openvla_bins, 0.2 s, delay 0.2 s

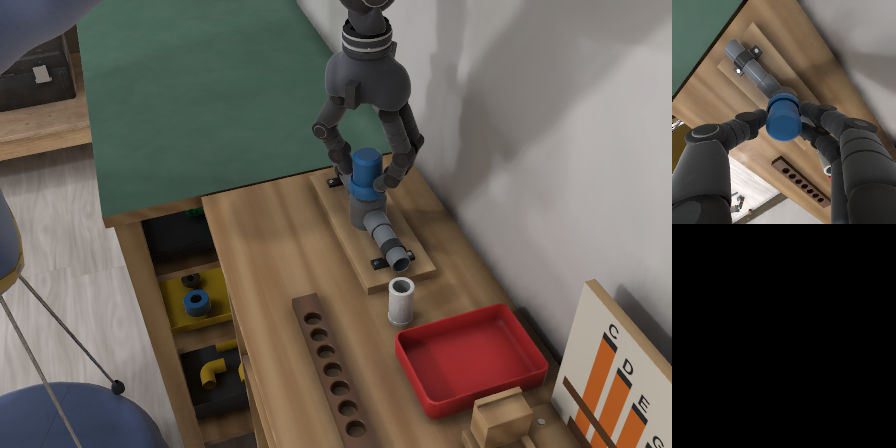R 43 -77 963, 3 75 66, 89 28 -36, 38, tips 0 -32 177, 15 29 179, -15 28 178. Camera 1466, -3 -75 -66

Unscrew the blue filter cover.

128 127 128 130 183 176 78 128 129 128 128 128 128 128 128 128
